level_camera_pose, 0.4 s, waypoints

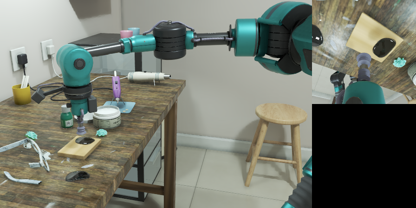R -189 350 751, 0 100 0, -47 0 88, 40. Camera 406, 0 34 94, 100 0 0
R453587438500600500453500588040

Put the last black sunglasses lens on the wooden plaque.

R457587411499600499453500588040
